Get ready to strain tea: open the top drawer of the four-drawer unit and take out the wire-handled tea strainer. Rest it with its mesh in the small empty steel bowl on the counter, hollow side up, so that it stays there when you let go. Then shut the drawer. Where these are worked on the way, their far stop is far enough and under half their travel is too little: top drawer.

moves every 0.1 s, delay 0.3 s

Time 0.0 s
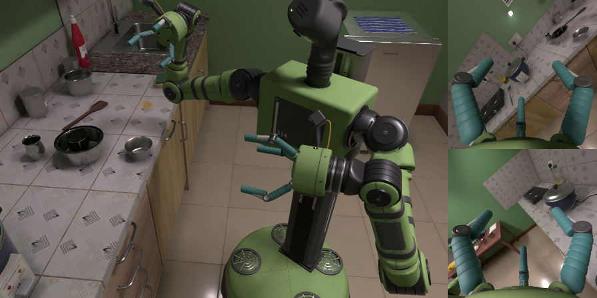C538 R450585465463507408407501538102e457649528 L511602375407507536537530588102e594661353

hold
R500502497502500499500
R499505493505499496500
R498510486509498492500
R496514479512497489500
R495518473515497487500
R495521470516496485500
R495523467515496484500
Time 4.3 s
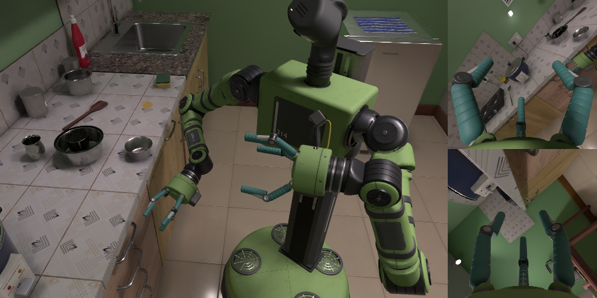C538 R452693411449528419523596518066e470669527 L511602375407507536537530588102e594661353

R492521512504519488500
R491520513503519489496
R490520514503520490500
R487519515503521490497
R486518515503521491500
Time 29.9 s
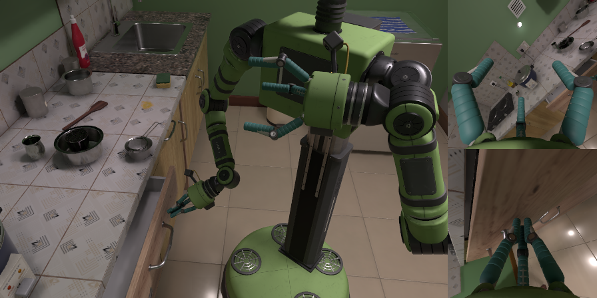C538 R453723447416552484513547587008e490655515 L511567375407507536537530588102e594626353

R451504505502509504500
R463502504
R475500502
R482499502
R490499501
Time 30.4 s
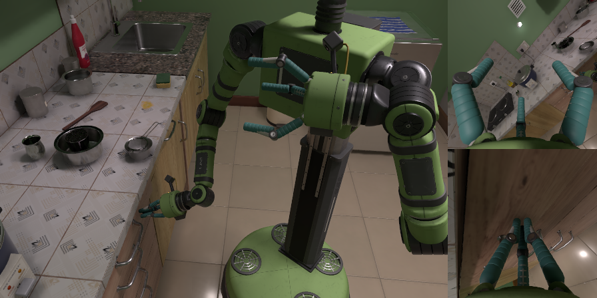C538 R429725448410543507529545584008e488658500 L511567374407507536537530588102e594626353

hold
R492501501
hold
hold
R502501501500500500503
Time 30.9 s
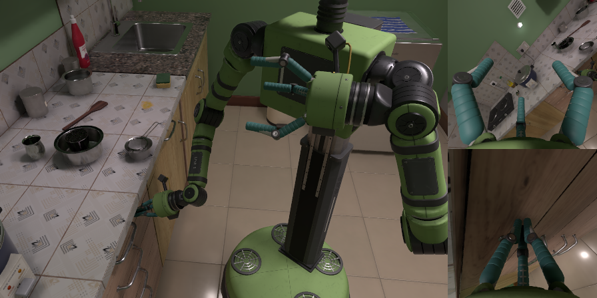C538 R424724449410543507529546584007e485657499 L512567375407507536537530588102e594626353

R512500500500500500540
R528496498
R540491496500500500540
R541490496500500500526
R532491497e508502504
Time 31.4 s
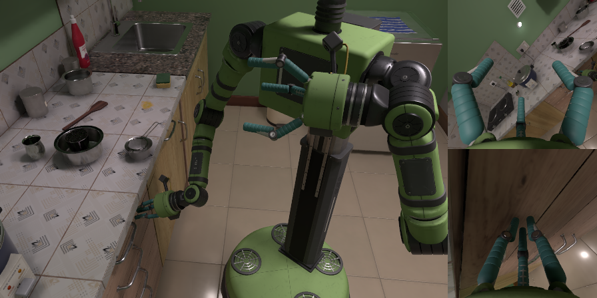C538 R426725449410543507529546584031e486657499 L511567374407507536537530588102e594626353

R517495498
hold
hold
hold
hold
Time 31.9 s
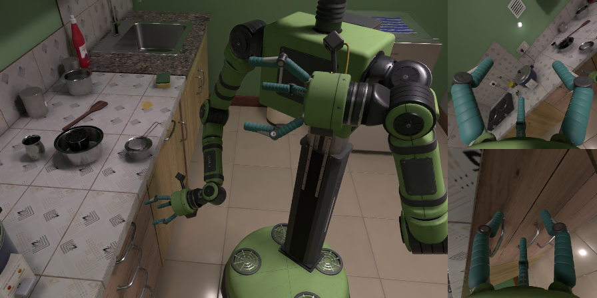C538 R440721447410543507529546584070e490659502 L511567375407507536537530588102e594626353

hold
R500500500
hold
hold
hold
